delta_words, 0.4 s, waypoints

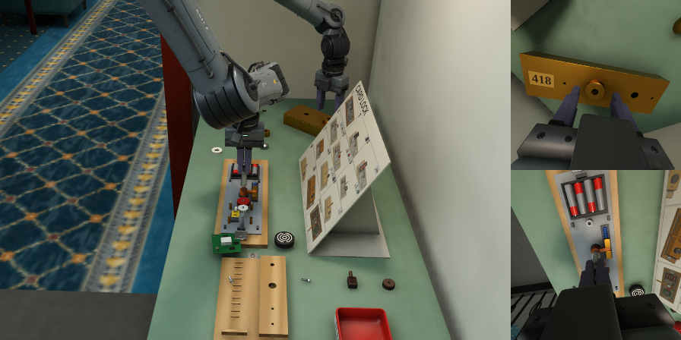R -13 741 1158, -1 100 1, 100 1 -2, 7. L 249 756 1532, 1 100 0, -76 0 65, 55. Base. Camera 849, 1 54 84, 100 -2 0

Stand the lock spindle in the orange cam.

R down 9 close 7 L right 0 B500500500
